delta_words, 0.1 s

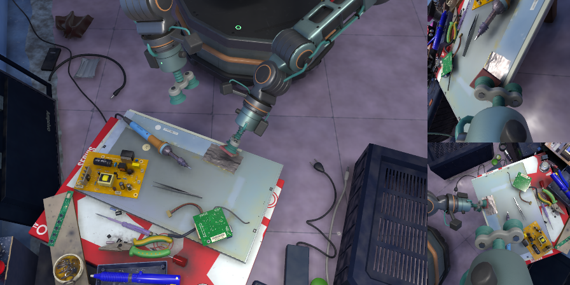R -58 586 495, 28 92 -27, -49 -10 -86, 40. L 40 805 506, -49 69 -54, 11 66 74, 0. Camera 825, 0 84 54, 100 0 0

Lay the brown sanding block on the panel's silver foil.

R left 5 down 1 near 2 tipnear 4 cw 1 tipleft 4 L left 1 down 3 tipaway 1 cw 1
